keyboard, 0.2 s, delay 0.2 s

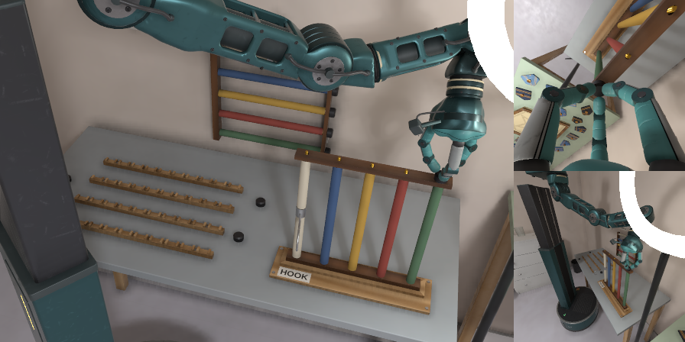R 363 685 828, 0 100 0, 13 0 99, 13, tips 0 -15 151, 12 7 151, -13 8 151. Base. Camera 1759, 1 64 76, 100 -2 0

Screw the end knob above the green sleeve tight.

> q22 z12 thumb 0 -2 0 index 2 1 0 middle -1 1 0
